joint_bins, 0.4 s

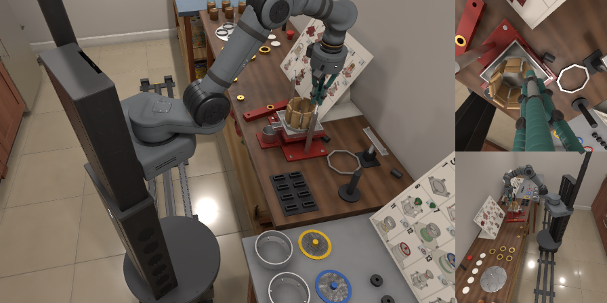R joints 45 -32 30 86 -17 74 -100, 570 -184 963, 3 5 -100, 90 -43 0, 11. Torso joints 721. Base. Camera -219 -708 1648, 42 55 -72, 79 -62 -1

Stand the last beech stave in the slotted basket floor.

128 128 129 128 128 127 129 0 128 128 128 128
